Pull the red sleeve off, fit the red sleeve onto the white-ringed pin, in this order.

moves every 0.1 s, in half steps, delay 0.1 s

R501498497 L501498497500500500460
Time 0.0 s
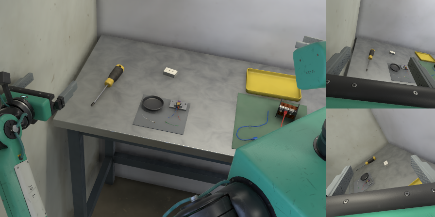C542 R615671534413510548548534581110e734649450 L445669464533510594594488468110e463732362

L509502501498500501460
L522508509492500503460
L543516521487500505460
R499498498 L565522532479498507460
L579528538476498511465e490486519
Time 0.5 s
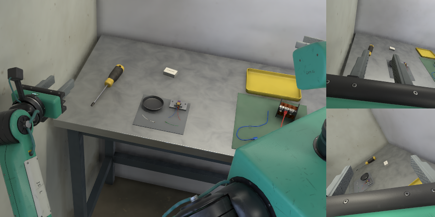C542 R615671534413510548548534581110e733649450 L456673470531524592595489471013e461731362

L585532542474500511500e490486531
L586534544474500509500e489484540
L585534542472498510500e490480548
L584536540472498510500e493480558
L584536540472498510500e498482566
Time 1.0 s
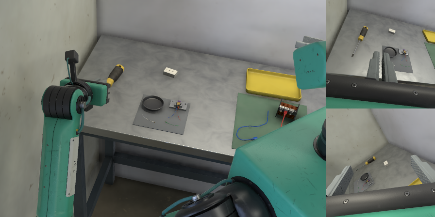C542 R615671534413510548548534581110e733649450 L480684483527550583596491474006e459726374

L584538540472500510500e505482575
L582538541472500510500e513482578
L581542541472498510500
L580542539472498510500
L577544538474500509500
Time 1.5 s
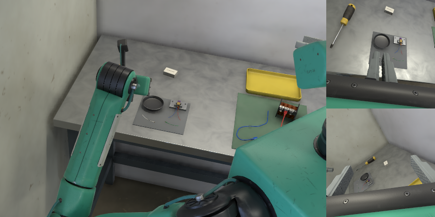C542 R615672534413510548548534581110e733649450 L500694494521570568597493477006e463721396

L576546541474500509500
L574550540474498509500
L571554538472498510500e532474571
L567560538472500510500e527468565
L558564537474500509500e531472557
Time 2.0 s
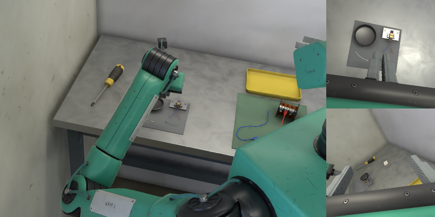C542 R615672534413510548548534581110e733649450 L522711506512589545598498479006e471714416

L548564532476498509500e521468548
L533560526479498507500e520476538
L517548517485500505500e520490525
L507534508491500503500
L501518502496500501500
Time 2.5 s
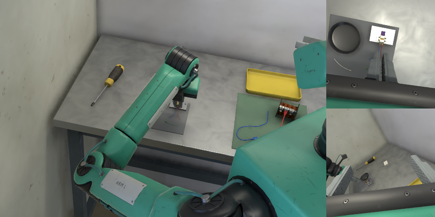C542 R615672534413510548548534581110e733649450 L529724512506595531598500480006e477710425

L501506497498500501500
hold
hold
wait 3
L499496496
hold
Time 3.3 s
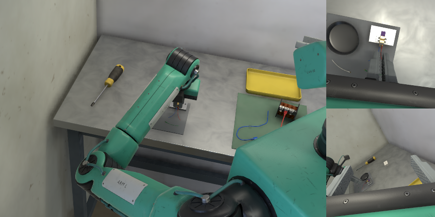C542 R615672534413510548548534581110e733649450 L529725512506595530598500480006e477710425

hold
hold
L499504498
L500512500
L500518500
L503520501500502500500
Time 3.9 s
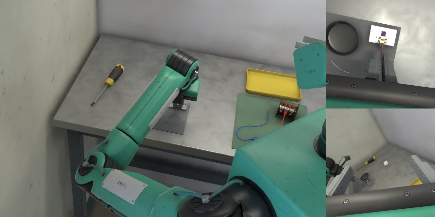C542 R615672534413510548548534581110e733649450 L529728513506595530598500480006e477711424

L503520501
L503516501
L500512500
L500508500
hold
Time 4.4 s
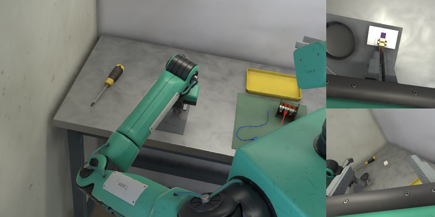C542 R615672534413510548548534581110e733649450 L529732513506595529598500480006e478712424

hold
hold
L499498498500500500494
hold
hold
hold
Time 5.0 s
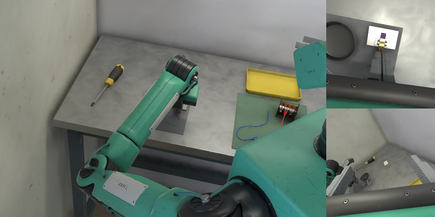C542 R615671534413510548548534581110e733649450 L529732514506595529598500479001e478712424

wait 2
L501498496
L500498494500500500500
L499498490
L497498486
L496498484
L497498486
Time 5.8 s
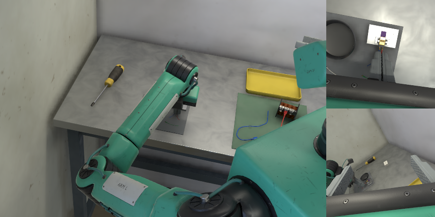C542 R615672534413510548548534581110e733649450 L529732512506595529598500479001e477713423

L499498490
L498498494
L496498495
L495498498
L494498500
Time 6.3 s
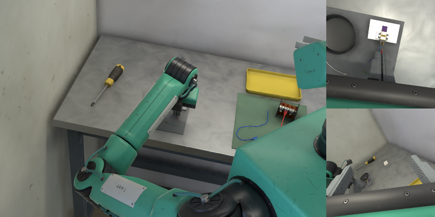C542 R615671534413510548548534581110e733649450 L528732511506595529598500479001e476713422

hold
L497498499
hold
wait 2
L500498500
L501498502
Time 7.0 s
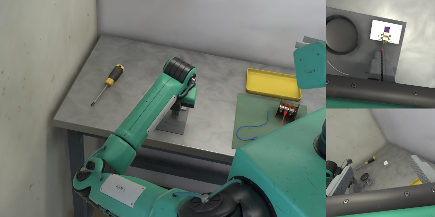C542 R615671534413510548548534581110e733649450 L528732511506595529598500479001e476713422

L501498504
L501498504
L501498504
L501498504
L502498506
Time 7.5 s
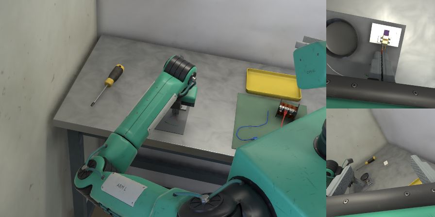C542 R615671534413510548548534581110e733649450 L528732513506596529598500479001e477712423

L503498508
L503498508
L503498508
hold
hold
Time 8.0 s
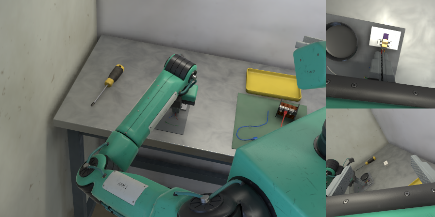C542 R615671534413510548548534581110e733649450 L528732514506596528598500480001e478711424

L500498500
L499498498
hold
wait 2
L499498498500500500511
hold
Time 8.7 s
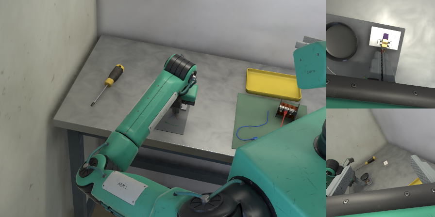C542 R615671534413510548548534581110e733649450 L528732514506596529598500479012e478711424

hold
hold
L500492494
L499482492
L498468488502500499511
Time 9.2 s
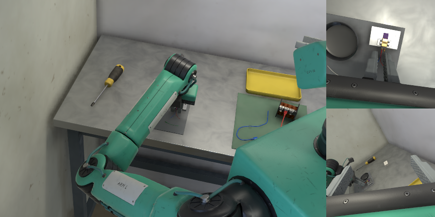C542 R615671534413510548548534581110e733649450 L528730513506596529598500479012e477711424

L496452484e496488506
L494438479500500500518e486470509
L496428476e468442511
L494434479500500500511e467440510
L496448482e477454506
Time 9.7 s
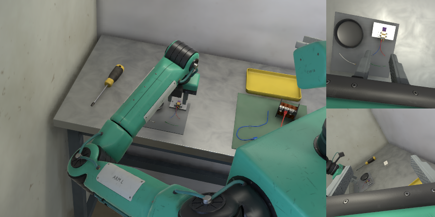C542 R615671534413509548548534581110e733649450 L527715509506595529598500479045e471701426

L498468488e484466504
L498486494
L499496496
hold
hold
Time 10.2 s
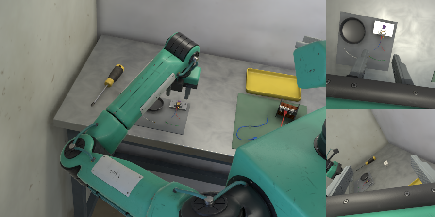C542 R615671534413510548548534581110e733649450 L527711507506595529598500479045e469696426

hold
hold
hold
hold
hold
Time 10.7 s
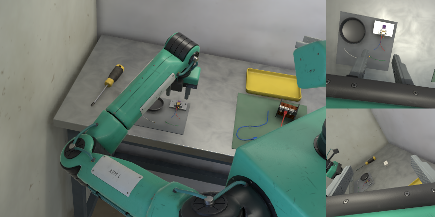C542 R615671534413510548548534581110e733649450 L527711507506595529598500479045e469696426

done
